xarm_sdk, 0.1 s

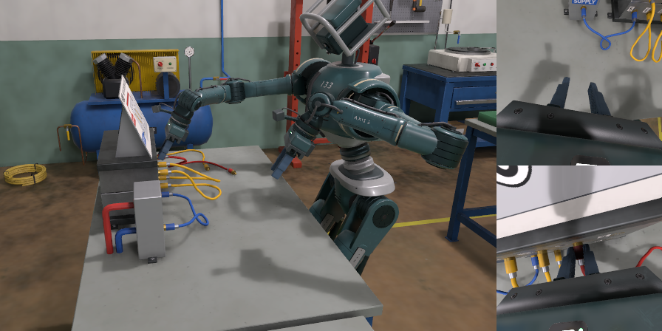R 640 -69 992, 49 0 -87, 0 -100 0, 16. L 359 336 1071, 50 -13 -86, -24 -97 0, 36. Base. Camera 688 1405 1517, -21 -91 -36, -97 23 1
right.set_servo_cartesian([639.5, -69.4, 992.1, -179.8, -29.4, -0.4])
right.set_gripper_position(123)
left.set_servo_cartesian([359.2, 335.8, 1071.2, 179.9, -31.1, -14.0])
left.set_gripper_position(277)
base.move(0.0, 0.0, 0.0)

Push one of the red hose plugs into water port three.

right.set_servo_cartesian([641.3, -70.3, 991.9, -179.3, -31.0, -0.8])
right.set_gripper_position(62)
left.set_servo_cartesian([362.2, 336.2, 1069.8, 179.8, -30.9, -14.0])
base.move(0.6, 0.1, 0.0)
